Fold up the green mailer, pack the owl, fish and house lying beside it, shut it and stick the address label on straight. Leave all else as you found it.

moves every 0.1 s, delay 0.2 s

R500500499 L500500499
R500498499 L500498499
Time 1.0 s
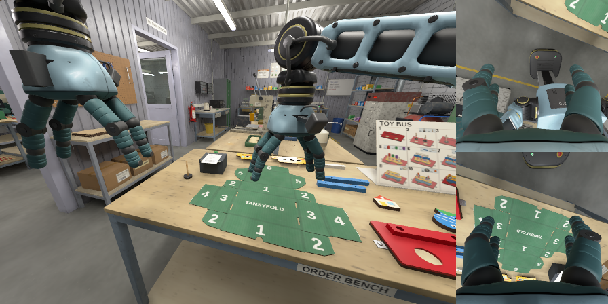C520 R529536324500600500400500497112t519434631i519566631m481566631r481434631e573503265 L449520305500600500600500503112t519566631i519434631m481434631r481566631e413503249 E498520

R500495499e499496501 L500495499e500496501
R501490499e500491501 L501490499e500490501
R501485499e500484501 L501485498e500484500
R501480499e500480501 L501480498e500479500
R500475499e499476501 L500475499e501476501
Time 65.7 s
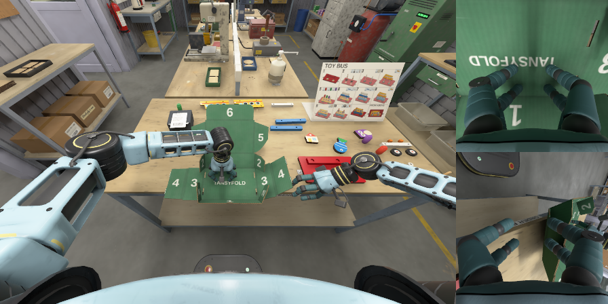C552 R561632311433574494427432493054t519463624i519533624m481533624r481467624e625556253 L493645333499600500400499499041t519528631i519471631m481476630r481528631e426569303 E500552

R455480526501504494500 Lm500492501
R454486520501510495500m500504500r500499500 Lt500499500m500492501
R454493512500513496500m500503500 Lm500493501
R456499504500514497500m500502500 Lm500493501r500502500
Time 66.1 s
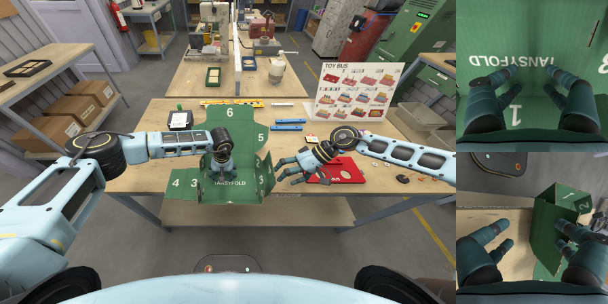C552 R546622321443581491420442488063t519460624i519540624m481545622r481461624e619552269 L493644333500600500400500499041t519528631i519471631m481473631r481528631e426569302 E500552

R461506500500511499500m500501500e487495521
R467512499m500500501
R475517499500502500500m500499501
R481518500m500498501 Li500499501
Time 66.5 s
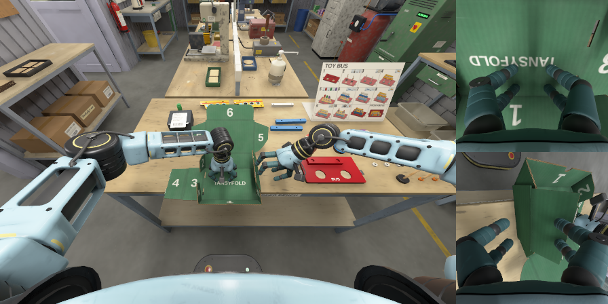C552 R531622324445583499417445500063t519460624i519540624m481545622r481460624e615551277 L493645333500600500400500499041t519528631i519471631m481471631r481529631e427569302 E500552

R489513500m500497501 Lr500502501
Rm500496501 Lt501500501
Rm500495501 Li500499502
Rm500495501
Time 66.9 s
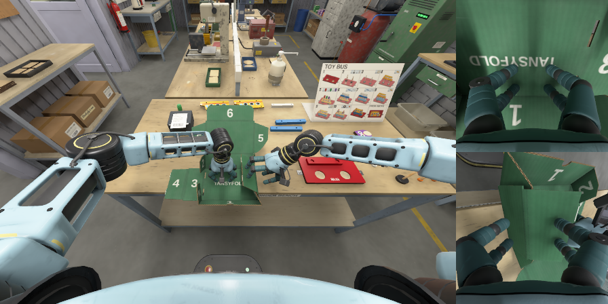C552 R525627324445583500417445500064t519460624i519540623m481545623r481460624e612553281 L494645333500600500400500499041t519528631i519471631m481471631r481528631e427570302 E500552

Rm500495501 Lm500497501
Rm500495500 L498505499m500499501
R499501500m500495500 L497490499t500499500i500498501m500500501
Rm500495500 L495470499m500501501
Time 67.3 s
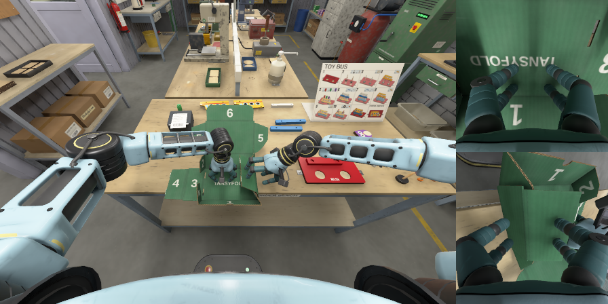C552 R525628324444583500417444500064t519460624i519540623m481542624r481460624e612553281 L494645333500600500400500499041t519529632i519472632m481467631r481529631e426570302 E500552

L489447499i500499500m500503500r500500499
L480435499t500501499i500500499m500503499r500499499
L465439501500501500500i500501499m500503499
L453451504t500501500
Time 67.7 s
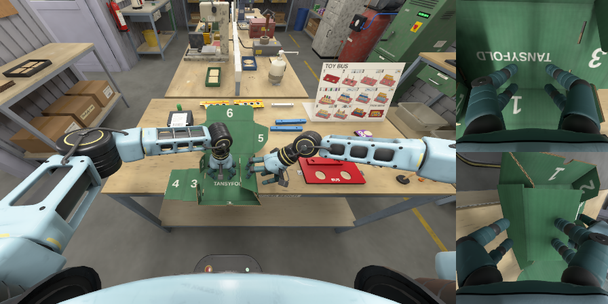C552 R525628323444583500417444500064t519460624i519540623m481539624r481460624e611552280 L491634332500600500400500499042t519528632i519470632m481469632r481530631e421563301 E500552

L453468505
L461481505
Rm500499500 L477491503
L489496501
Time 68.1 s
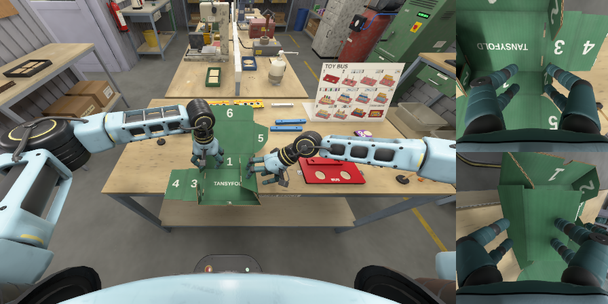C552 R525628323444583500417444501064t519460624i519540623m481538624r481460624e612553280 L477618334500600500400500500042t519529631i519471631m481471631r481529631e408557297 E500552

Rm500501500
hold
hold
hold
